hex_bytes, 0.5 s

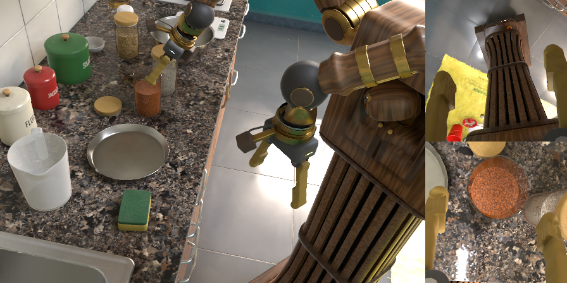R -90 630 956, -48 87 12, 26 0 97, 100. L 169 544 496, 0 100 0, -58 0 82, 100. Camera 1699, 6 68 73, 100 -9 0

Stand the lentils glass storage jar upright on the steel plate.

7F5815B727F18197F1000800800800800800800000
